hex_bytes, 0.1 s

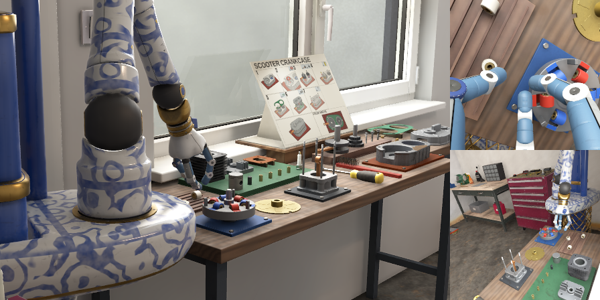R -59 484 1781, 27 92 30, 75 0 -66, 24, tips 0 -32 147, 11 7 147, -12 7 147. Base. Camera 567, 0 22 98, 100 -1 0

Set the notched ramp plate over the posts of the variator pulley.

7947898497F18BB816D51800800800800800800800800800800800800
